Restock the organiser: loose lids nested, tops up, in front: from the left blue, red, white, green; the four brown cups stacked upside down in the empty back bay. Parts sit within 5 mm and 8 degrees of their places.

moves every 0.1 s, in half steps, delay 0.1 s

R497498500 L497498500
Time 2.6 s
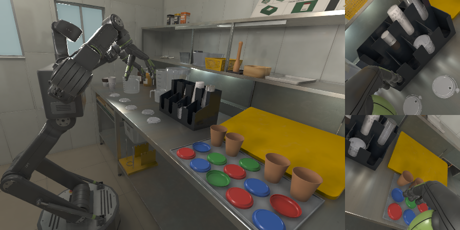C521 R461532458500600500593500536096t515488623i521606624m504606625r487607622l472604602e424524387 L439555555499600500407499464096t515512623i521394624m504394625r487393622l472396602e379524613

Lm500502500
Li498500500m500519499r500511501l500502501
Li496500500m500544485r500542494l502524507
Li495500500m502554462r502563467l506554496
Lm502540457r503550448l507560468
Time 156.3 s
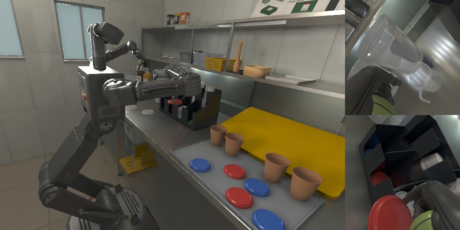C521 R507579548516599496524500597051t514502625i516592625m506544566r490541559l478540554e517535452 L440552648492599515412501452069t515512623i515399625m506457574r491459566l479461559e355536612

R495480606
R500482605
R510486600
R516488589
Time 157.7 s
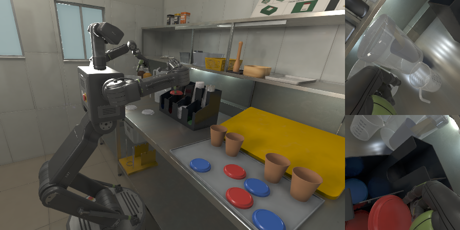C521 R510575581517599497524499597051t515502624i516592625m506544566r490541559l478540554e509534483 L440552648492599515412501452069t515512623i515399625m506457574r491459566l479461559e355536612

R499498494
hold
hold
Rt501506501i499494501
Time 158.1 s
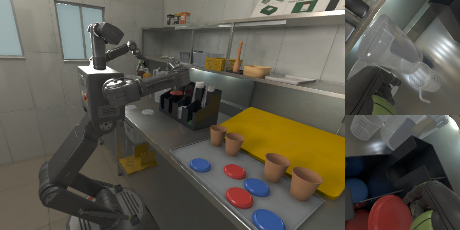C521 R510575581517599497524499597051t515502624i516592625m506544566r490541559l478540554e509534483 L440552648492599515412501452069t515512623i515399625m506457574r491459566l479461559e355536612

hold
hold
R503502500
R507510503
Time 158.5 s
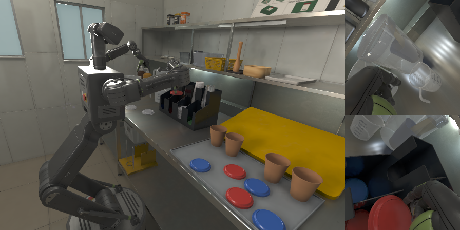C521 R510575581517599497524499597051t516502625i514592626m506544566r490541559l478540554e509534483 L440552648492599515412501452069t515512623i515399625m506457574r491459566l479461559e355536612

R512520504
R512530504
R507544501
R501556498
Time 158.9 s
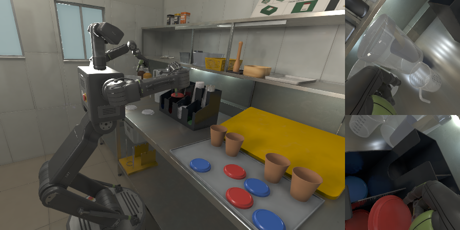C521 R512582582516599496524500597051t516502625i514592626m506544566r490541559l478540554e509538484 L440552648492599515412501452069t515512623i515399625m506457574r491459566l479461559e355536612

R500566497
R498576496
R498588496e502540504
R500594497
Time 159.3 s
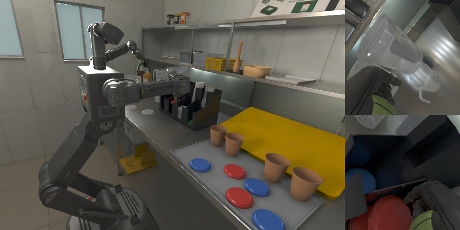C521 R512596582517599496524500597051t516502625i514592626m506544566r490541559l478540554e510545484 L440552648492599515412501452069t515512623i515399625m506457574r491459566l479461559e355536612

R497582498
R497564498t499505500i501494500
R500544497
R500532497
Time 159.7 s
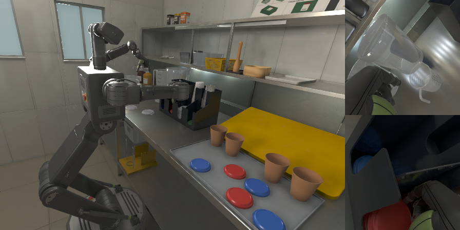C521 R512613583517599496524500597051t515502625i515591626m506544566r490541559l478540554e510553484 L440552648492599515412501452069t515512623i515399625m506457574r491459566l479461559e355536612

R500518497
R500510497
hold
hold
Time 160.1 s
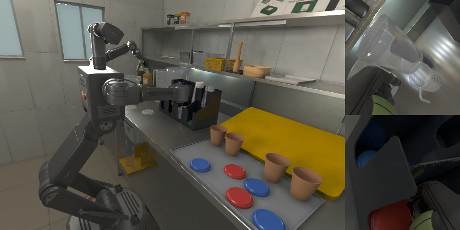C521 R512617582517599496524500597051t515501624i515591625m506544566r490541559l478540554e509557485 L440552648492599515412501452069t515512623i515399625m506457574r491459566l479461559e355536612

hold
hold
hold
R497496498
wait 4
R500496497i500496500
R500494497t500502500i500498500
